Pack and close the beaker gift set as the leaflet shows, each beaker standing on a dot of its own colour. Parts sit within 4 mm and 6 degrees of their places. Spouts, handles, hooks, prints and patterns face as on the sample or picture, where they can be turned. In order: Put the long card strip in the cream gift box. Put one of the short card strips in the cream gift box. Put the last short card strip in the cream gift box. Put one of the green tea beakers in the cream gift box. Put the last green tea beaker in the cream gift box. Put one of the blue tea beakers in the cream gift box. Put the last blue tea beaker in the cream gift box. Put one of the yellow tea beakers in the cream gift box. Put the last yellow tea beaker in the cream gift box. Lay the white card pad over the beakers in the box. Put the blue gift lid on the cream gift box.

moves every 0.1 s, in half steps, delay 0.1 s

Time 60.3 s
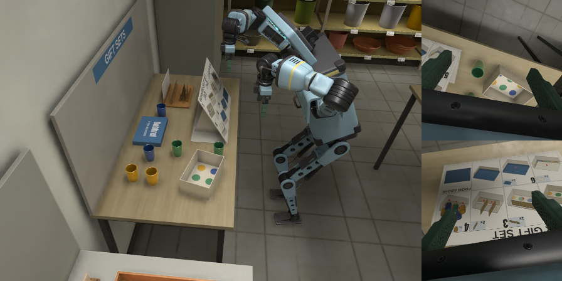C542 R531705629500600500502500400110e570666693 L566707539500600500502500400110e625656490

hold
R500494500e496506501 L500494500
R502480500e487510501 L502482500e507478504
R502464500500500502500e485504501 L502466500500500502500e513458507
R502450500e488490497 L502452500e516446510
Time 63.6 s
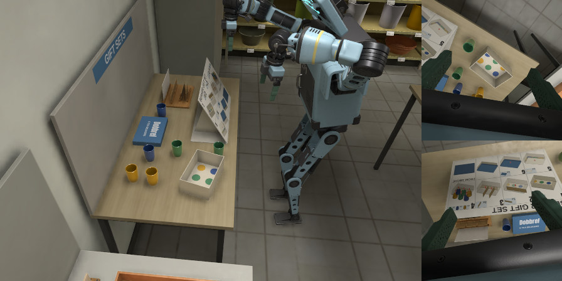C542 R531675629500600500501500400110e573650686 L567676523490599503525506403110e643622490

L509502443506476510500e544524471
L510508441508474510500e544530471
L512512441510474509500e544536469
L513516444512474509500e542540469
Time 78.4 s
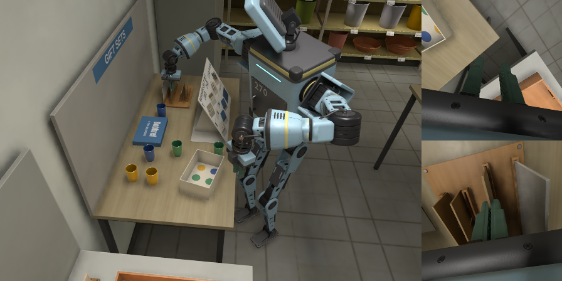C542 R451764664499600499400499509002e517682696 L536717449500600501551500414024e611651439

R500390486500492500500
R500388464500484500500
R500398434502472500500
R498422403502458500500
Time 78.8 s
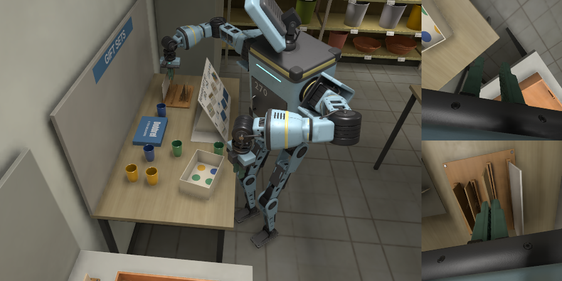C542 R451741658498600499400498500002e517681696 L536717449500600501551500414024e611651439

R496454384500448498500
R496482373500442498500e429476448
R498502369500440500500
R496510370500442502500
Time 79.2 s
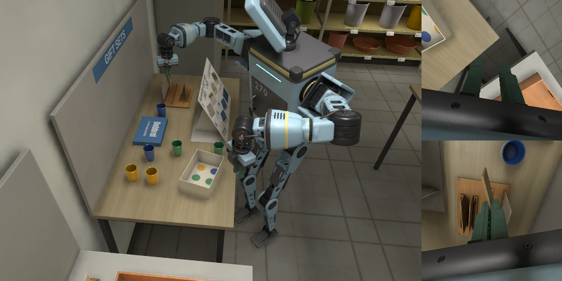C542 R450732633499600500408499461002e503676686 L536717449500600501551500414024e611651440

R502520369500442500500
R506516368498440500500
R512516372500440500500e443484414
R520518371500438500500e446486408
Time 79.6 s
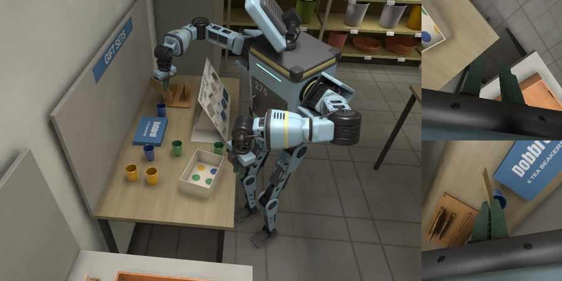C542 R450735605500600500434499425002e489673668 L536717449500600501551500414024e611651439

R529516374498438500500e454492407
R539518376500438500500e460498406
R545514378498438502500e468498405
R556520382500436500500e474502402
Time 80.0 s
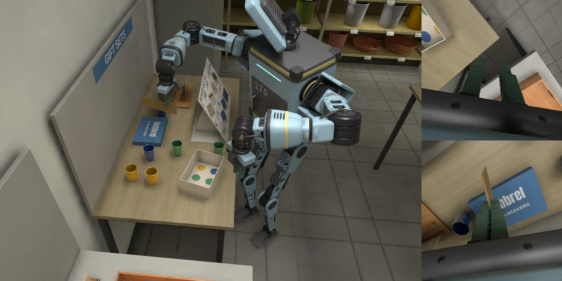C542 R457739578500600500475500403002e480672647 L535717449500600501551500414024e611651439

R560516386498436500500
R569516391500438500500
R578516394500440500500
R582516399498442500500
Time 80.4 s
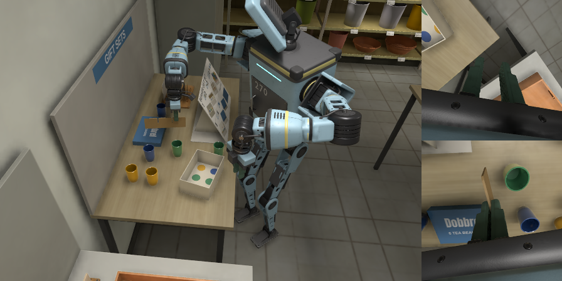C542 R471743553500600500522500402002e477673626 L536717449500600501551500414024e611651439

R585516403498442500500e506504403
R589516402498440500500 L494504503500510500500
R589514402500442502500 L481512508500528500500
R585516409500444502500 L467520514500548500500
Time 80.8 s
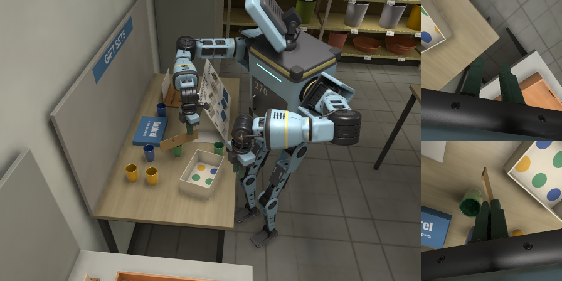C542 R489746532500600499561500421002e480675603 L535718450500600501546500411024e609652440

R576514416498448500500 L458524519502562502500
R562512432498458498500 L453526524502570502500e455514508
R546508450500470500500 L453530526502572504500e451514510
R527504471500482500500 L451528526502574504500e453518510
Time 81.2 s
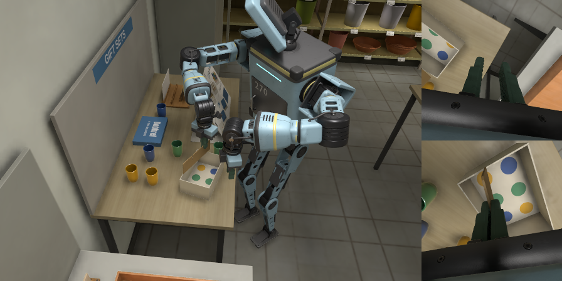C542 R504749515500600499585500447002e486678587 L526723454500600502502502400024e600655441

R511502489 L451530524504574503500e453524510
L451530524504574503500e453526512
L451528524507574505500e455526514
L451528526507574505500
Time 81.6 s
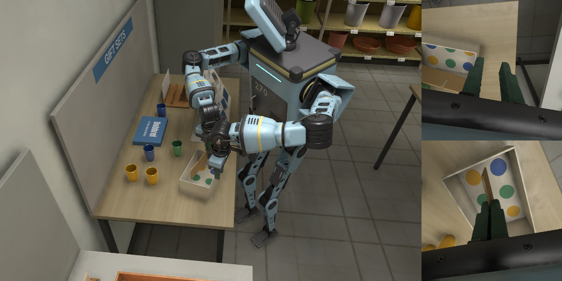C542 R507749513500600499588500452002e487678585 L515729459499600505449504414024e589660444

L453530524509572505500
R500500500 L453528524509572507500
L455530524509574507500e455534524
L455530526511574507500e449532530
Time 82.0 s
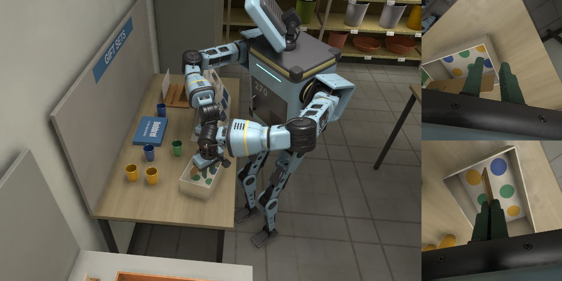C542 R507750513500600499587500451002e487678585 L505736465500599513412506453024e579668448

L453528528513572506500
L455530526513572504500
L457526524513570504500
L462522521511560507500
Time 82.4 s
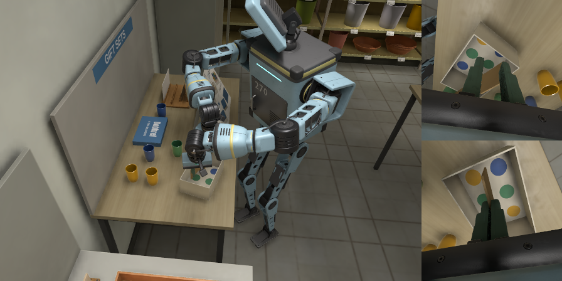C542 R507750513500600499587500451002e487678585 L495742470505598521400504505024e567677457

L472518518509546505500
L483510510506530503500
L493504505
hold
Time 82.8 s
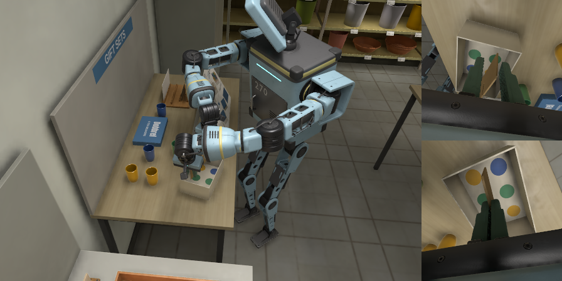C542 R507749513500600499587500451002e487678585 L490745473509596525406500534024e561681463

hold
hold
R502514504500500502500
R505528507
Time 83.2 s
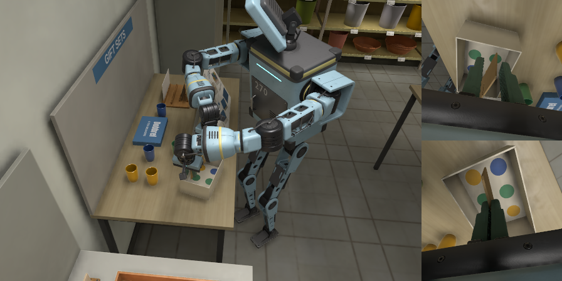C542 R507750513500600499587500451002e487679585 L490745474509596525406499534024e561681463

R503538506
R498544502500498500500 L500502502
R496554500500490500500 L505516509
R492562503500482500500 L511534521e505506493
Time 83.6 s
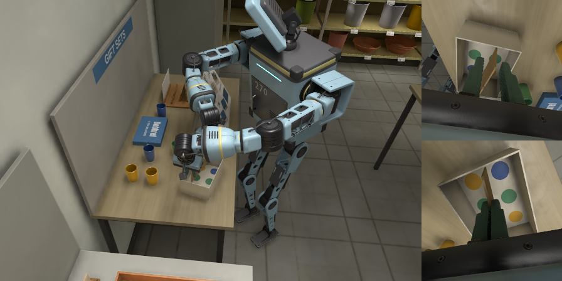C542 R507758514499600500588501453002e487684585 L490745474509596525406499534024e562681463

R492566503500480500500 L516550532e507512491
R490560503500484502500 L517558540e507520491
R494548503500490500500 L519568538
R498530500500496500500 L516570530
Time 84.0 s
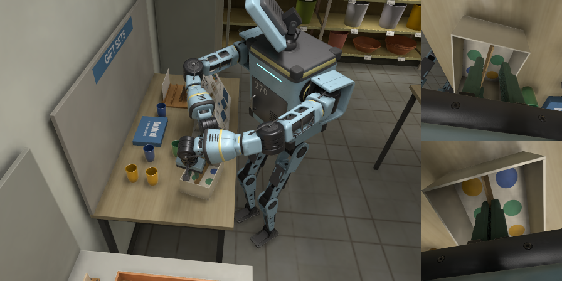C542 R505772515499600500593501464002e488691585 L493757481509596525406500534024e563686461

R500514500 L508568517
L503566506
L500554500
L498536500
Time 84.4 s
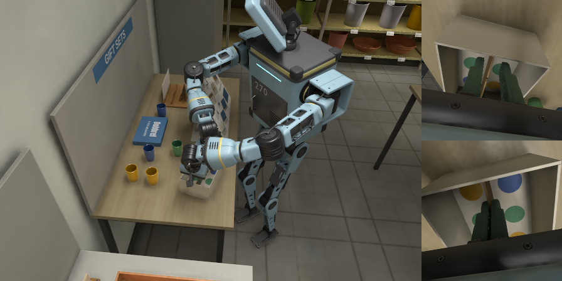C542 R505775515499600500594501465002e489692584 L495771484509596525406500534024e563694463

L498518500
hold
hold
hold
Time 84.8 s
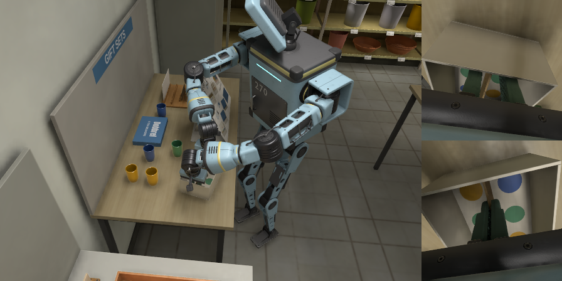C542 R505775515499600500594501465002e489692584 L495775484509596525406499534024e562695464

hold
R500500500500500500510 L500500500500500500476
hold
hold
hold
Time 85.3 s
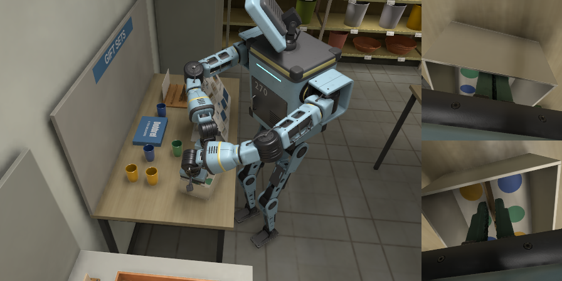C542 R505775515499600500594501465012e489692584 L495775484509596525406499534002e562695464

R500496500
R500476500
R494454503500502500500
R469444514500510500500
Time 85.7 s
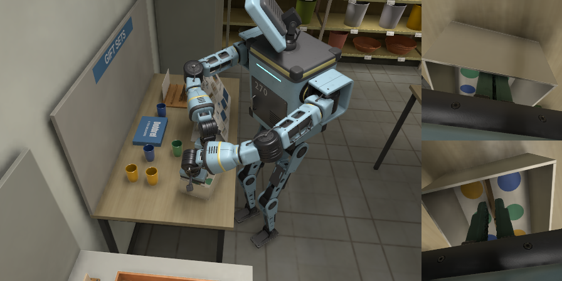C542 R505770515499600500594501465012e488689585 L495774484509596525406499534001e562695464

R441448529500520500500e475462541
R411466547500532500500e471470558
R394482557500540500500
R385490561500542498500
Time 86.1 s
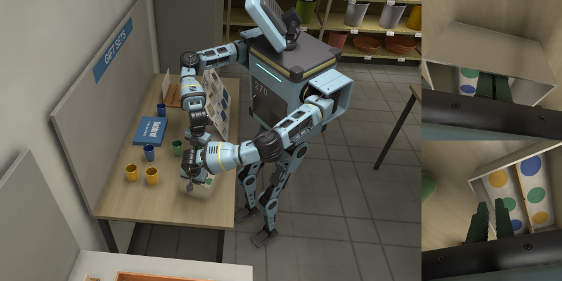C542 R488762524499600500584501445012e482683597 L495774484509596525406499534001e562695464

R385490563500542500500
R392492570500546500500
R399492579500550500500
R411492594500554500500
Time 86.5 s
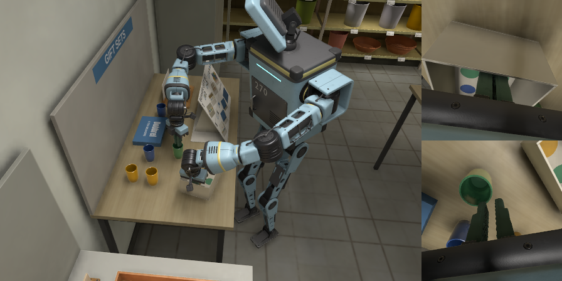C542 R464760539499600500560500420012e478683612 L495775484509596525406499534001e562695464

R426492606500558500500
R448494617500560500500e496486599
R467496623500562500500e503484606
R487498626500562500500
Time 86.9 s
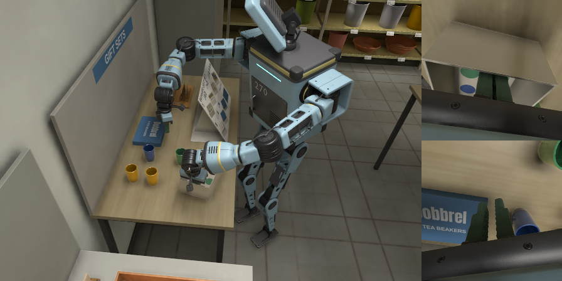C542 R452759564499600500520500402012e477680633 L495775484509596525406499534001e562695464

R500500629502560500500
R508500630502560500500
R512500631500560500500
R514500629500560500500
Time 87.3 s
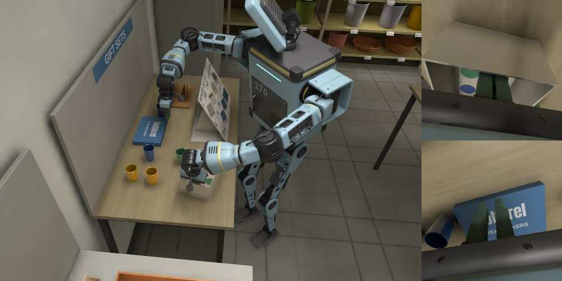C542 R454758592499600500475500403012e484680659 L495775484509596525406499534001e562695464

R514500629500558498500
R514502629500558498500
R512502630500560500500
R512500630500560500500
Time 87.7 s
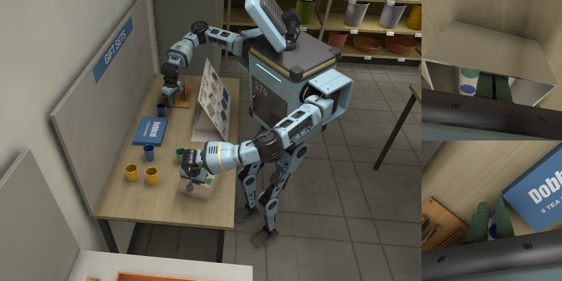C542 R457759620499600500436499423012e498681681 L495775484509596525406499534001e562695464

R512500630500560500500
R512500630502558500500
R514500629502558498500
R514500629500558498500e579508553
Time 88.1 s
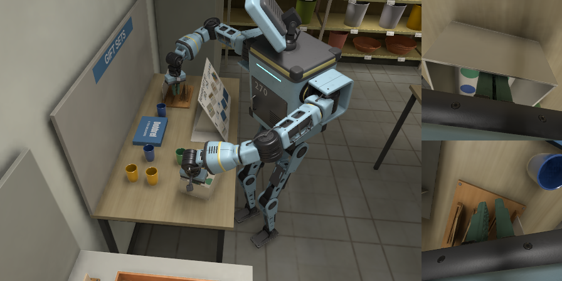C542 R460759648500600500409500459012e516681696 L495775484509596525406499534001e562695464

R512502628500558500500e580512543
R511502618500554500500
R511502605500548500500
R508498580500536500500
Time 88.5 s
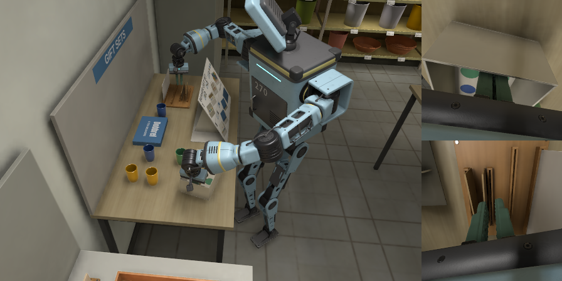C542 R463759673500600500400500498012e531683703 L495775484509596525406499534001e562695464

R505500554502524500500
R501500526502512500500
hold
hold
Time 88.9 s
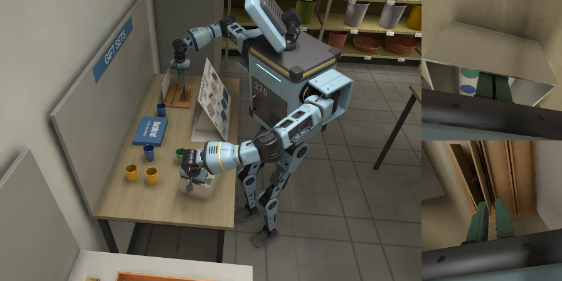C542 R464759681500600500400500509012e534683704 L495775484509596525406499534001e562695464

hold
R500500500500500500500
hold
L500500502
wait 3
R510518499
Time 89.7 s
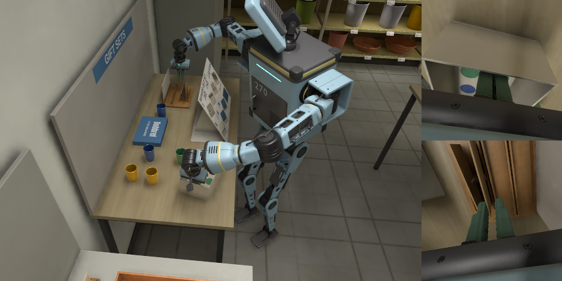C542 R464759681500600500400500509012e534683704 L495774484509596525406499534001e562695464

R518536498
R518544498e504504501
R510542499e496506499
R504536500e492504497
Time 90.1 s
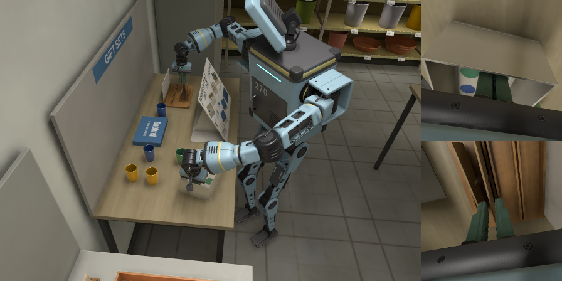C542 R467766680500600500400500509012e534684704 L495774484508596525406499534001e563695464

R502532500e487500496
R500526500e492500497
R500524500e492502497
R498514500
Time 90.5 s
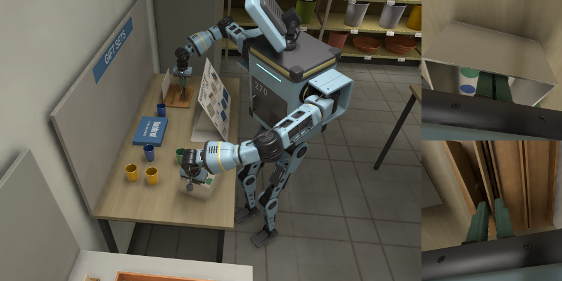C542 R467773680500600500400500509012e532684703 L495774484509596525406499534001e562695464

R500504500
hold
hold
R500500500500500500488
hold
